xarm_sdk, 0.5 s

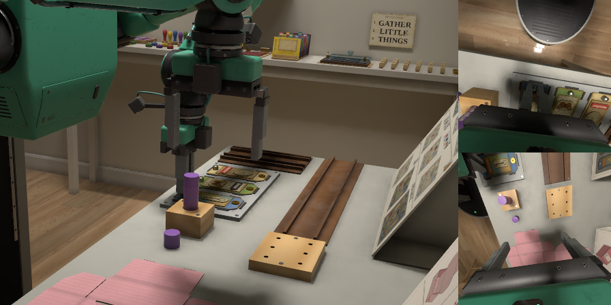R 552 -291 175, 0 0 -100, 100 0 0, 110. L 420 -82 26, 0 0 -100, 1 100 0, 10. Base. Camera 814 -1004 393, -31 91 -29, 94 33 5
right.set_servo_cartesian([551.6, -290.5, 175.2, -179.9, 0.0, 90.1])
right.set_gripper_position(850)
left.set_servo_cartesian([420.4, -82.2, 25.6, 179.9, -0.1, 179.6])
left.set_gripper_position(79)
base.move(0.0, 0.0, 0.0)

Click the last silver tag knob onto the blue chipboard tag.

right.set_servo_cartesian([551.5, -290.4, 175.2, -179.9, 0.0, 90.1])
left.set_servo_cartesian([419.3, -82.3, 16.0, 180.0, -0.1, 179.6])
left.set_gripper_position(1)
base.move(0.1, 0.0, 0.0)
